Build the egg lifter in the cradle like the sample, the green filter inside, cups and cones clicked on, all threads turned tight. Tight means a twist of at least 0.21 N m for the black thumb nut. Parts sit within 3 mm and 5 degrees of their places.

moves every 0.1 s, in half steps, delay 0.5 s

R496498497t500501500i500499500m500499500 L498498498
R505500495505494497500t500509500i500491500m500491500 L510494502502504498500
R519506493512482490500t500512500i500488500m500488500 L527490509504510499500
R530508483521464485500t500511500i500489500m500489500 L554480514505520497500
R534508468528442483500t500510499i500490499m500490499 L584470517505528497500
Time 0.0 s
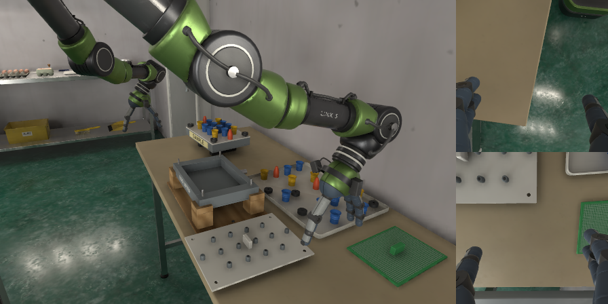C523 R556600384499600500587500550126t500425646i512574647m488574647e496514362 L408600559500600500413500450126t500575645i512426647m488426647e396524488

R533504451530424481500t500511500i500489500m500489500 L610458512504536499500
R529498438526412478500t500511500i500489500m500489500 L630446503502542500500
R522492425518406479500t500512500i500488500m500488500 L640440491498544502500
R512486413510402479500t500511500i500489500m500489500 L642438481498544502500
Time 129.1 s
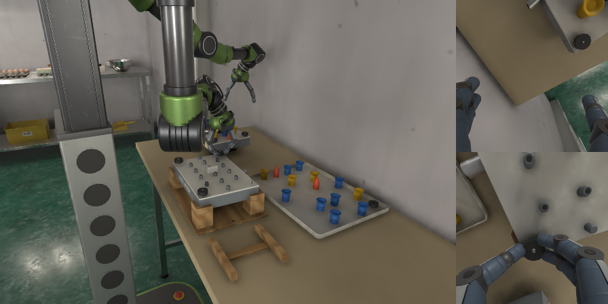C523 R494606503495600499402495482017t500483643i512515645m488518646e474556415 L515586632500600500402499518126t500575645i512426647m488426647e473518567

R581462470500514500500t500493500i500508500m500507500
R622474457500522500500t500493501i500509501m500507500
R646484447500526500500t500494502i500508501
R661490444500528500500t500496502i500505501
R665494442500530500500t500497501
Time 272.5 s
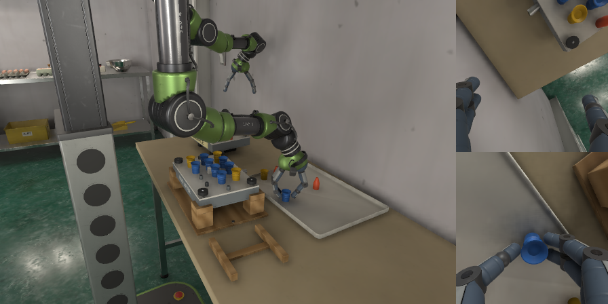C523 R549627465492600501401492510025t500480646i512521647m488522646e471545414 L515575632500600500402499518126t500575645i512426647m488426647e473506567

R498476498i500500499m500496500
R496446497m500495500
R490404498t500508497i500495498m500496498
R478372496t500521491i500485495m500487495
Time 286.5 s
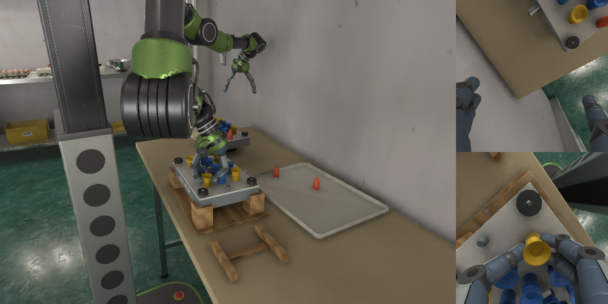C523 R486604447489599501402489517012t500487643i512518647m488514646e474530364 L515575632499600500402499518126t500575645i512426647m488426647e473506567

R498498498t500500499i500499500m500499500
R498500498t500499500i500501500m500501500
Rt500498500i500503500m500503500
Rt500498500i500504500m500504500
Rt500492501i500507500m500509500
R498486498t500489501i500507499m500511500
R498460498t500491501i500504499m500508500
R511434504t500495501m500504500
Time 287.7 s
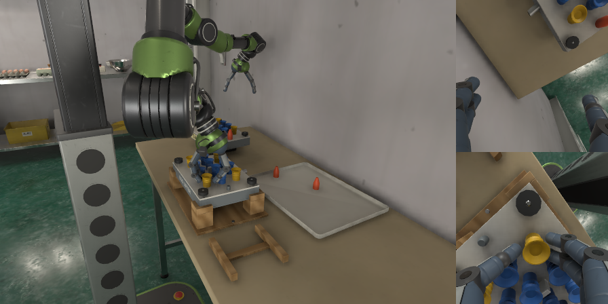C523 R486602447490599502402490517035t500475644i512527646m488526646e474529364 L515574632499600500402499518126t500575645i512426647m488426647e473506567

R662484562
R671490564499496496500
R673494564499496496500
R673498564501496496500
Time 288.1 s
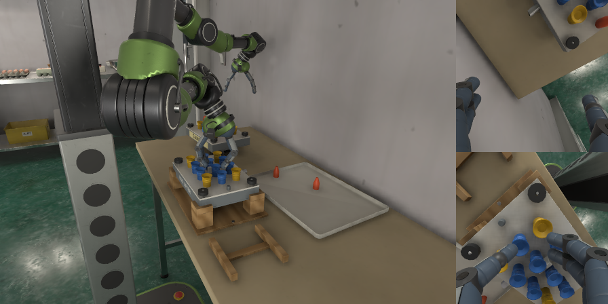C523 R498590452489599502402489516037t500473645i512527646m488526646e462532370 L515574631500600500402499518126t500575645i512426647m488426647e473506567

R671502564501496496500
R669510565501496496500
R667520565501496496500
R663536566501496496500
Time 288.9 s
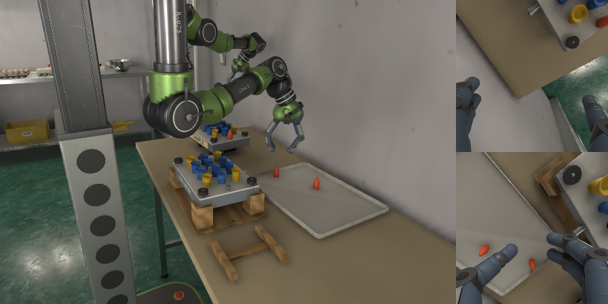C523 R552590474490600501401490511036t500473645i512527646m488526646e474545416 L515575632500600500402499518126t500575645i512426647m488426647e473506567

R545606522502498498500
R518580511
R503548505
hold
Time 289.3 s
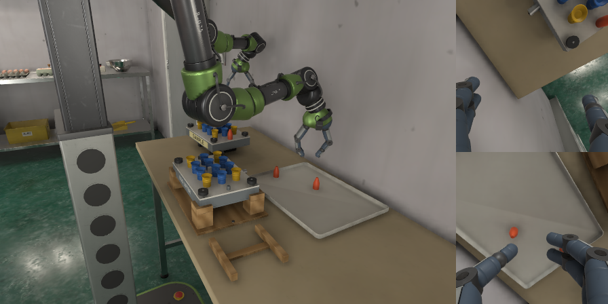C523 R575604483491600500401491510036t500473645i512527646m488526646e492542430 L515575632500600500402499518126t500575645i512426647m488426647e472507567

hold
hold
hold
R498512498t500501500i500498500m500499500
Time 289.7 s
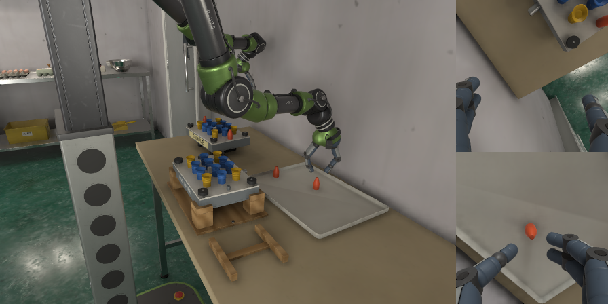C523 R579616485492600501401492509036t500473645i512527646m488526646e499540435 L515575632500600500402499518126t500575645i512426647m488426647e472507566

R498526498t500504499i500497499m500497499
R499540496t500501500i500498500m500499500
R499546496498500500500t500506498i500496499m500496499
R499546496t500499501i500500501m500501501
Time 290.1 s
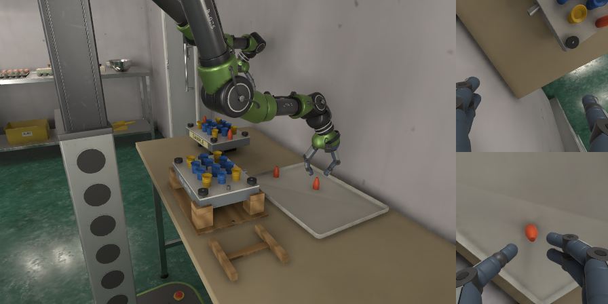C523 R579616485492600501401492509036t500473645i512527646m488526646e499540435 L515575632500600500402499518126t500575645i512426647m488426647e472507567

R499542496m500501501
R499528496
hold
hold
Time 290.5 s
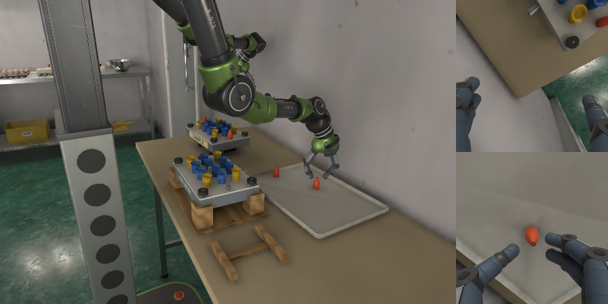C523 R579622485492600501401492509032t500475645i512524646m488524646e500539436 L515575632500600500402499518126t500575645i512426647m488426647e472507567

hold
hold
Rt500506500i500495500m500494500
hold
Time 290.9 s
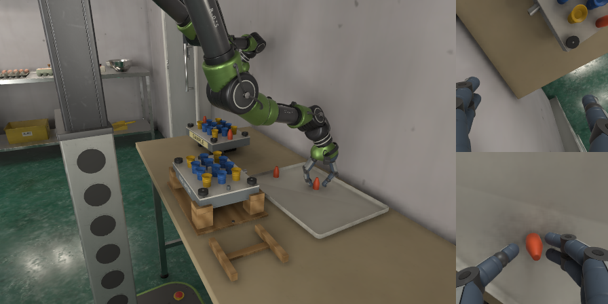C523 R579628485492600500401492509033t500474646i512525647m488525647e502538437 L515575632500600500402499518126t500575645i512426647m488426647e472507567

Ri500495500
Rt500506500i500495500m500494500
Rt500506500i500495500m500494500
Ri500495500m500494500
Rt500506500i500495500m500494500
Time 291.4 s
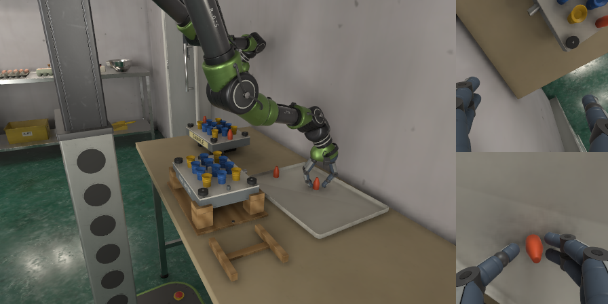C523 R579628485492600500401492509026t500478646i512522647m488522647e502538437 L515575632500600500402499518126t500575645i512426647m488426647e472507567

Rt500502499i500499499m500499499
Rt500513494i500490496m500490496
R498496498t500524486i500481491m500481491
R496474497t500532480i500473487m500474487
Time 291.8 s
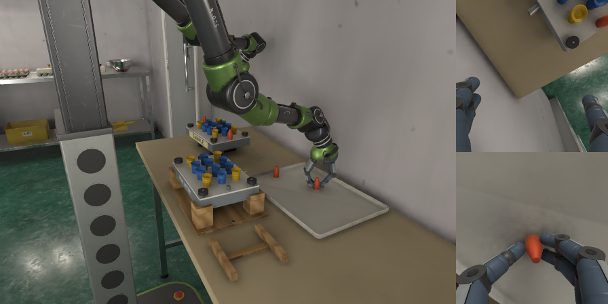C523 R579628485492600500401492509015t500484646i512517647m488515647e502538437 L515575632500600500402499518126t500575645i512426647m488426647e472507567

R495446495t500530482
R482408489t500528483
R467376480500498498500t500527484
R437364464
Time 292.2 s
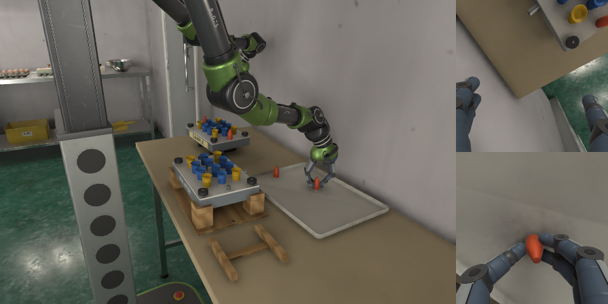C523 R579628485492600500401492509011t500487645i512516646m488514646e502538437 L515575632500600500402499518126t500575645i512426647m488426647e472507567

R412366449500496500500
R384388434500496502500
R363414424500494502500
R350442418500494502500
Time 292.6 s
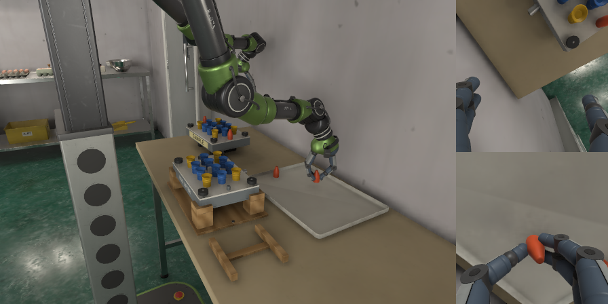C523 R577616484493600501401493509010t500488644i512516646m488514646e496541433 L515575632499600500402499518126t500575645i512426647m488426647e472507567

R343464413500494502500
R341482410500494502500
R339494410500494502500
R339502410500494502500
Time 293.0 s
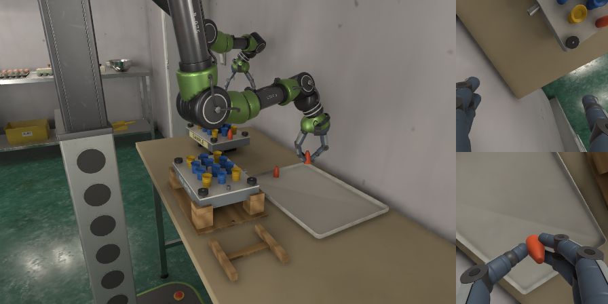C523 R558595473493600501400493506010t500488644i512516646m488514646e480545421 L515575632499600500402499518126t500575645i512426647m488426647e472507567

R341508410500494502500
R347516413
R360524420500496500500
R390532435500496500500
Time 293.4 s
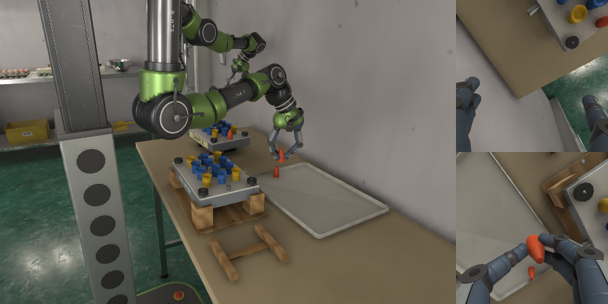C523 R533592459493600500400493503010t500488644i512516646m488514646e459543402 L515575632499600500402499518126t500575645i512426647m488426647e473506567

R423536454
R458530474
R480518488502498502500
Rt500527485i500472486
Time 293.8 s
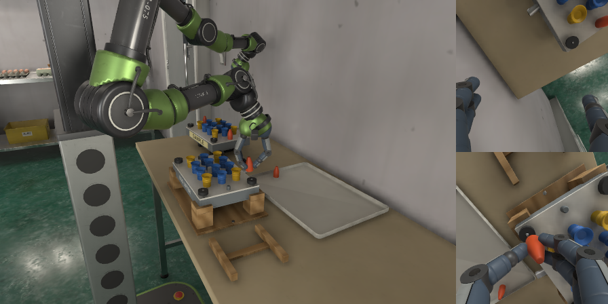C523 R511595447493600500400493501010t500488644i512516646m488514646e445532378 L515574632500600500402500518126t500575645i512426647m488426647e473506567

hold
R496500499500500500500
hold
hold
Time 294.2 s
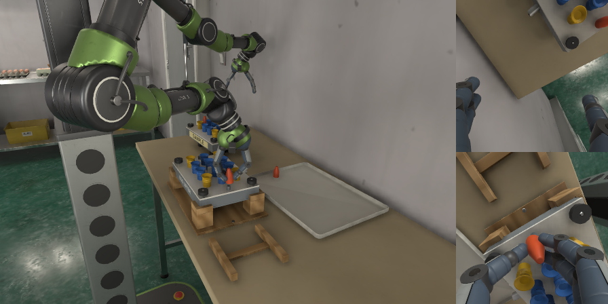C523 R502600441493600500400493499010t500488644i512516646m488514646e446526367 L515574631499600500402499518126t500575645i512426647m488426647e473506567

hold
R502506502499500508500t500532480i500468483m500470483
R505512505499500514500t500533479i500467482m500469482
R505518505499500514500
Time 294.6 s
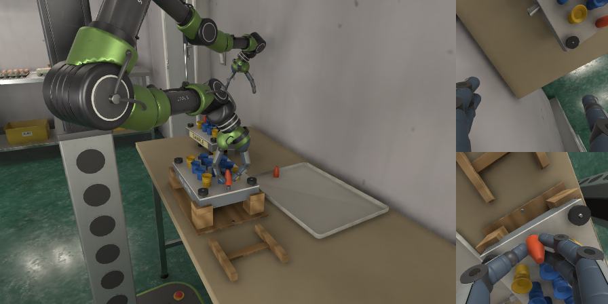C523 R501600441492600500400492499010t500488644i512516646m488514646e446526367 L515575632500600500402499518126t500575645i512426647m488426647e473506567

R502520502
R500522500499500504500i500467481
R500522498
R502524498
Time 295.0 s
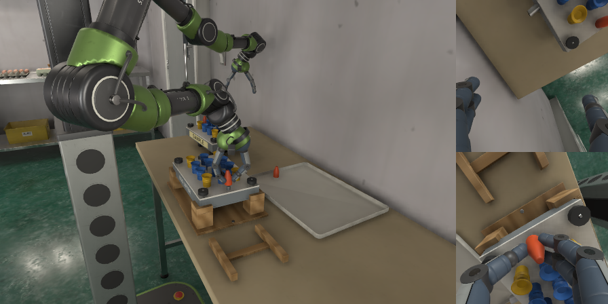C523 R502601441489599500401489499010t500488644i512516646m488513646e444527370 L515574631499600500402499518126t500575645i512426647m488426647e473506567

R502524498
R500524500
R500528500
R500528498t500534477i500468484m500470484
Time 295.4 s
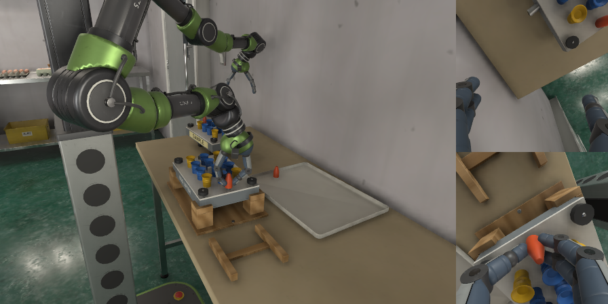C523 R502605442485599499401485499009t500488644i512516646m488513646e443529374 L515574632500600500402500518126t500575645i512426647m488426647e473506567

R500524498
R498510498
R496496497
R496492499
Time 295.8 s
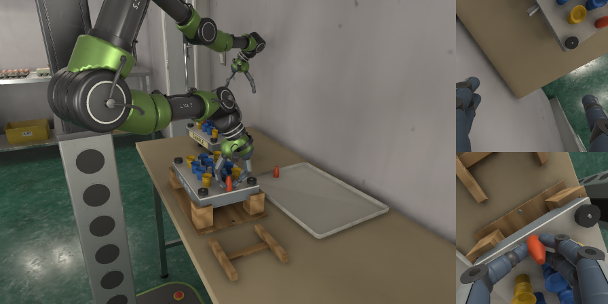C523 R502606442485599499401485499009t500489643i512517645m488513645e443529374 L514574631500600500402500518126t500575645i512426647m488426647e473506567

hold
hold
hold
hold
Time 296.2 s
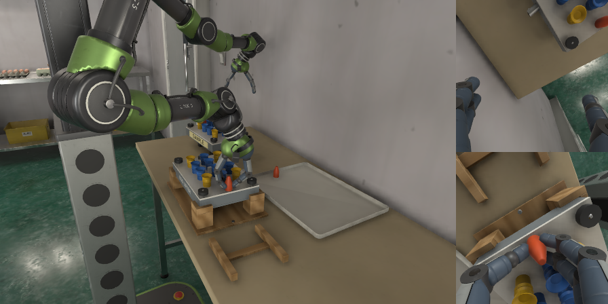C523 R502605442485599499401485499009t500490642i512518646m488514646e442529375 L515575632500600500402500518126t500575645i512426647m488426647e473506567

hold
R498498500t500519490i500483493m500484493
R498500500500502500500t500501500i500499500m500499500
Rt500499500i500501500m500501500
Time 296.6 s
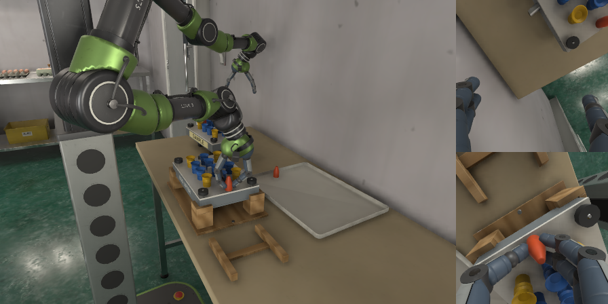C523 R502605442485599499401485499009t500489643i512517646m488514646e443529374 L515574631499600500402499518126t500575645i512426647m488426647e473506567

R498500500500500500500t500498500i500502500m500502500
Rt500497500i500503500m500503500
R498496498500500500500t500491501i500507500m500509500
R498474498t500488501i500508500m500510500
R500446500500500500500t500491501i500505500m500507500
R508414512500496498500t500495501i500501500
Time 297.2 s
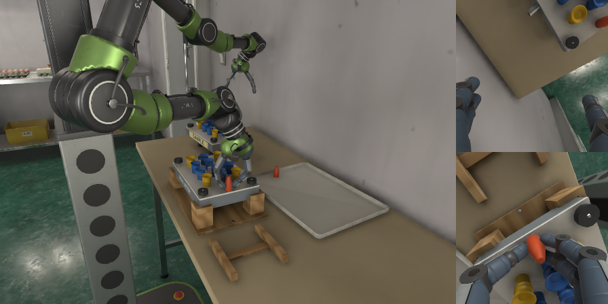C523 R502605442485599499401485500015t500486643i512520646m488516646e443529374 L515574632500600500402499518126t500575645i512426647m488426647e473506567

R521398530500494498500t500498501i500498500
R548416570500488498500
R572444607500484498500
R592472633501480496500
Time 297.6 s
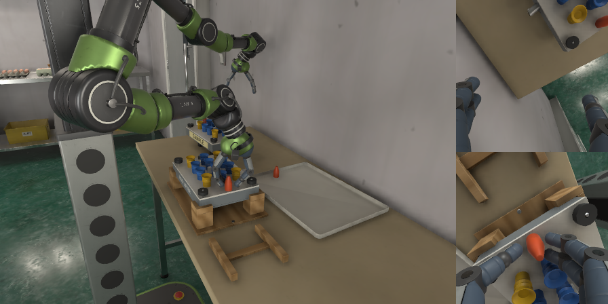C523 R502602442485599500401485500032t500476644i512527646m488525646e443529373 L515574632500600500402499518126t500575645i512426647m488426647e473506567

R600486644501480496500
R602494646501478496500
R602500646501478494500
R600510646501478494500
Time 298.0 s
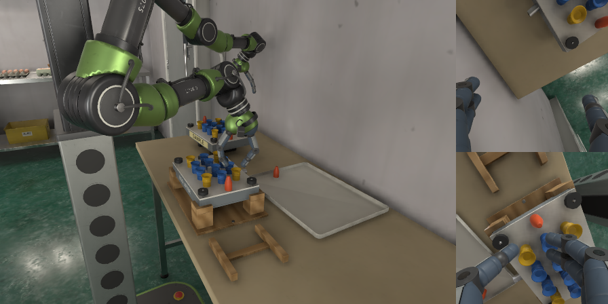C523 R510588454487599499401486493034t500474645i512525646m488525647e449534380 L515574631500600500402500518126t500575645i512426647m488426647e473506567

R598526644503480494500
R593552635503480494500
R585578623503482494500
R570606598503486496500
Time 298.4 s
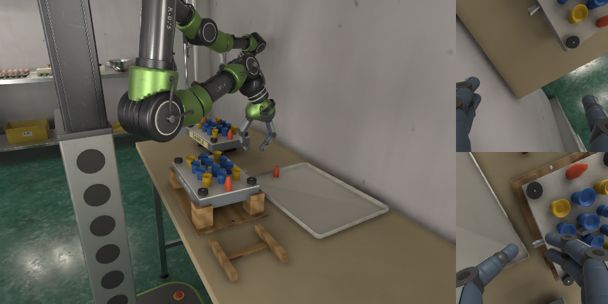C523 R525587475488599497402488482034t500474645i512525646m488525647e465544403 L515575632499600500402499518126t500575645i512426647m488426647e473506567

R550624570503490496500
R527618540
R511596516502496498500
R502560502
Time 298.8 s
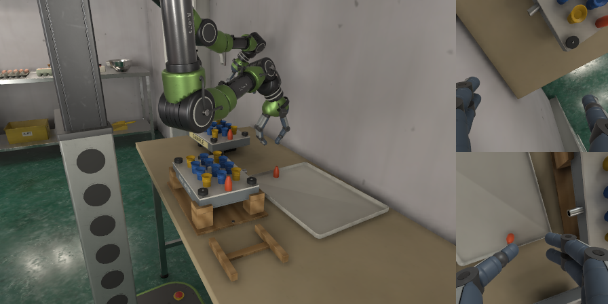C523 R540594498491600497405491471034t500474645i512525646m488525647e479545424 L515575632500600500402499518126t500575645i512426647m488426647e472506567

hold
hold
hold
hold
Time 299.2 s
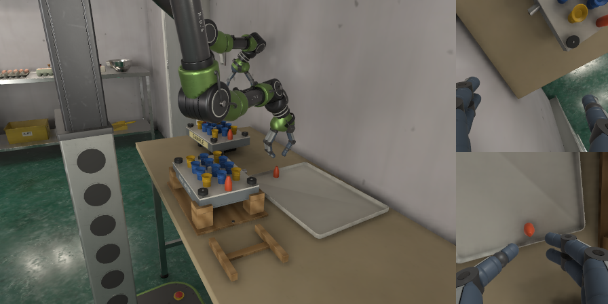C523 R547612508492600496406491467034t500474645i512525646m488525647e486543433 L515575632500600500402499518126t500575645i512426647m488426647e472507567

hold
hold
R500514498
R500528498
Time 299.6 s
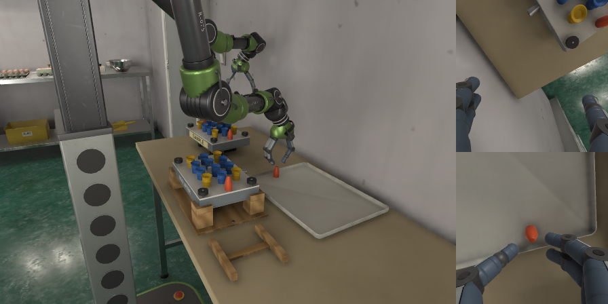C523 R547616508492600497406492466034t500474645i512525646m488525647e486543434 L515575632500600500402499518126t500575645i512426647m488426647e472507567

R500542498
R500546498
R500546498
R500542498502500498500
R498528498
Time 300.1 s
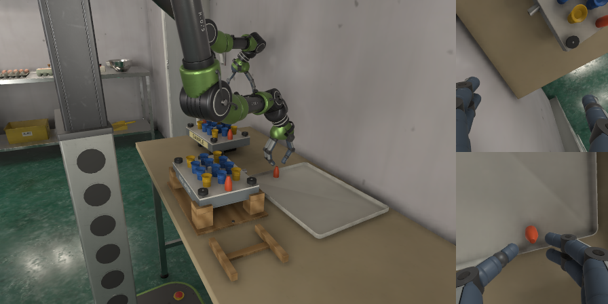C523 R547619508492600497406492466034t500474645i512525646m488525647e486542434 L515575632500600500402500518126t500575645i512426647m488426647e472507567

hold
hold
hold
hold
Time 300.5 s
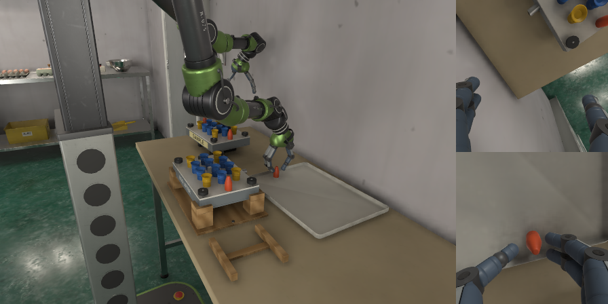C523 R547627508493600497406492466034t500474645i512525646m488525647e488542436 L515575632500600500402499518126t500575645i512426647m488426647e472507567

hold
R500500498t500505500i500495500m500495500
R500500498500502500500
Rt500505500
R498498498500500500500t500505500i500495500m500495500
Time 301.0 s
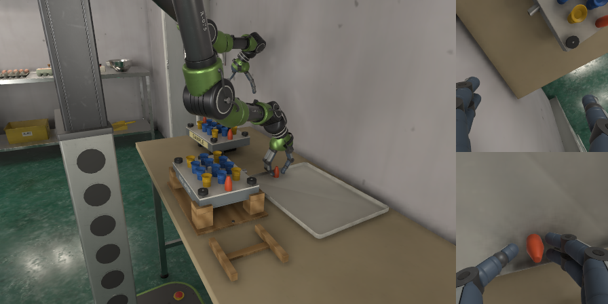C523 R547628508493600498406493466034t500474645i512525646m488525647e488542436 L515575632500600500402499518126t500575645i512426647m488426647e472507567

R498498498t500505500i500495500m500495500
R498498498500500500500t500505500m500495500
Rt500505500i500495500m500495500
R501498496500500500500t500501500i500499500m500495500
Rt500499500i500500499m500495500
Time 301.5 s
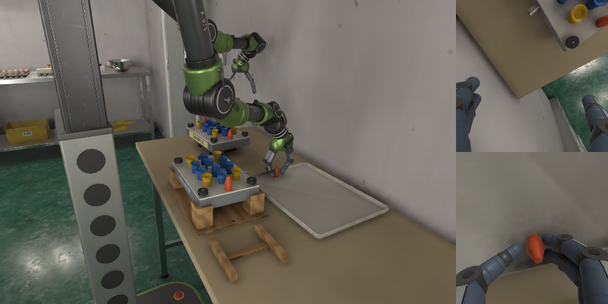C523 R547628508493600498406493467022t500481645i512519646m488519647e488542436 L515575632500600500402499518126t500575645i512426647m488426647e472507567

R498496498t500506498i500495499m500496499
R496476497t500519492i500486495m500489495
R494446497t500526487i500481492m500484492
R485406495
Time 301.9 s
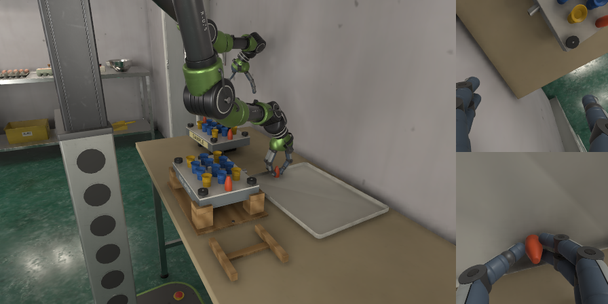C523 R547628508493600498406492467015t500484646i512517647m488515647e488542436 L515575632500600500402500518126t500575645i512426647m488426647e472507567

R469376492t500522489i500481492m500483492
R439360489t500522489i500479491m500482492
R409362484500502500500t500525486i500477489m500479490
R376384478500504502500t500528484i500474488m500477489
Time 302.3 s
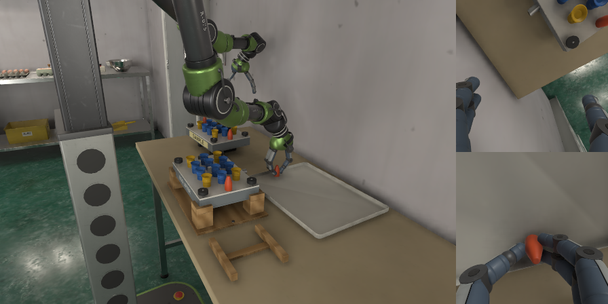C523 R547623508493600498406493467011t500487644i512516646m488513646e487542435 L515575632499600500402499518126t500575645i512426647m488426647e472507567

R352410473t500529483i500473487m500476488
R335444470500504502500
R327468469500506502500
R323488468
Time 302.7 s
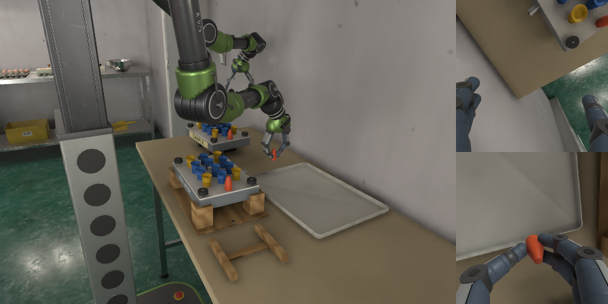C523 R537602507494600498406493467010t500487644i512516646m488513646e481544428 L515575632499600500402499518126t500575645i512426647m488426647e472507567

R323502468498506502500
R327514469
R341526471500504502500
R374536477500504502500
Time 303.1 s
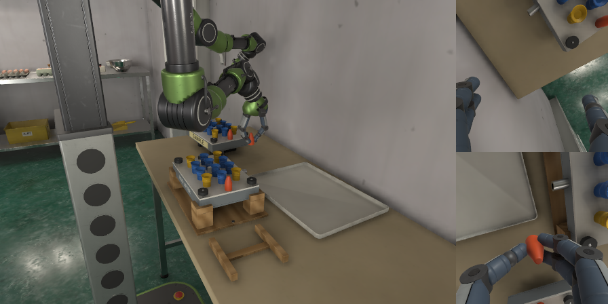C523 R515593503493600498405493469010t500487644i512516646m488513646e474545417 L515575632499600500402499518126t500575645i512426647m488426647e473506567

R411542484
R451532489
R477520494
hold
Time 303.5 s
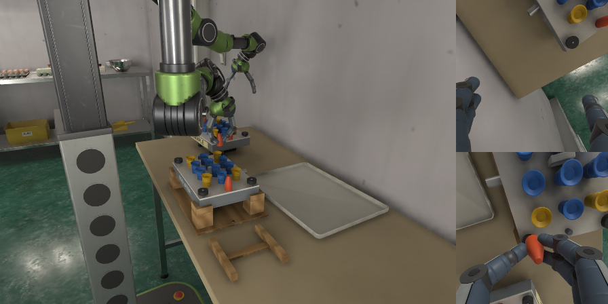C523 R484594497493600498404493472010t500487644i512516646m488513646e474545408 L515575632499600500402499518126t500575645i512426647m488426647e473506567

hold
hold
hold
R498506500499500506500t500533479i500468483m500471484
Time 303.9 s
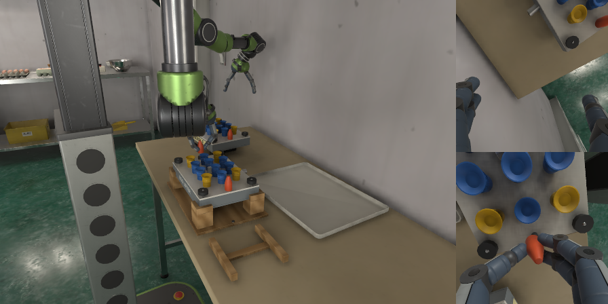C523 R476599496493600498404493473010t500487644i512516646m488513646e475545407 L515575632500600500402499518126t500575645i512426647m488426647e473506567

R498514500498500510500t500534478i500467482m500470483
R500520500i500467481
R498522500t500533480i500468483m500472485
R500522498t500528484i500472486m500476488
R500524498t500525487i500475488m500479490
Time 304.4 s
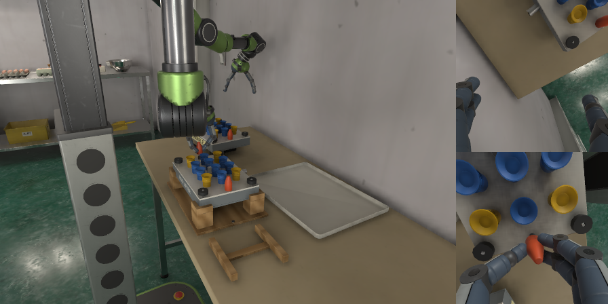C523 R476600496491600497404491473010t500487644i512515646m488513646e475545407 L515575632500600500402500518126t500575645i512426647m488426647e473506567

R500524498t500527486i500474487m500477489
R500524498
R498526498t500528484i500472486m500476488
R498530498t500533479i500471486m500473486
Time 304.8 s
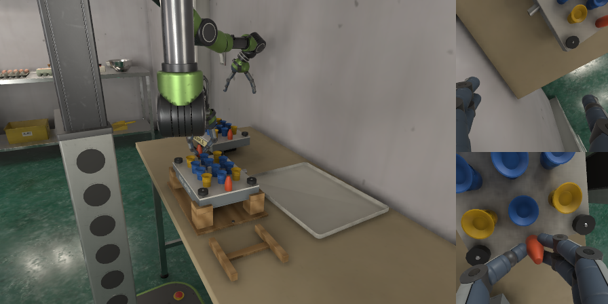C523 R476603496488599496404488473010t500487644i512515646m488512646e475545408 L515575632500600500402499518126t500575645i512426647m488426647e473506567

R498530498t500535476i500468484m500471484
R498526498
R496512497
R494496497
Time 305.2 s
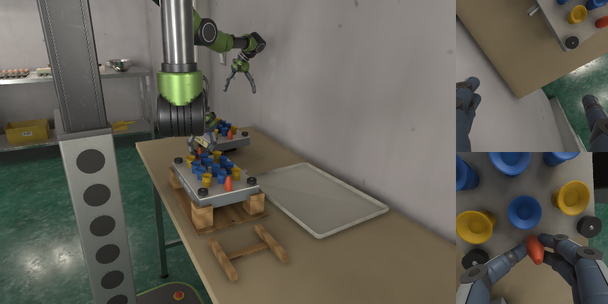C523 R476605496488599497404488473009t500488643i512516646m488513646e475544408 L515574631500600500402500518126t500575645i512426647m488426647e473506567

R494494497
hold
hold
hold
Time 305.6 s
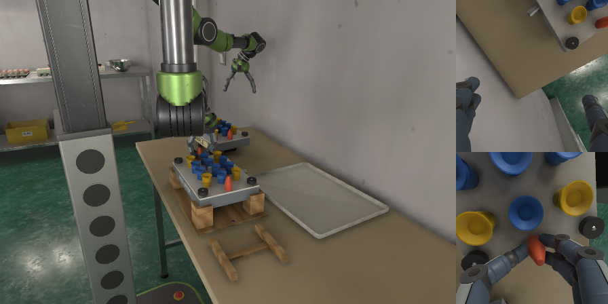C523 R476606496488599497404487473009t500489642i512517646m488513645e475545408 L515574631500600500402499518126t500575645i512426647m488426647e473506567

R496498497t500527484i500475489m500477489
R496500497500502500500t500510496i500491497m500492497
Rt500499500i500501500m500501500
R496500499500500500500t500498500i500502500m500502500
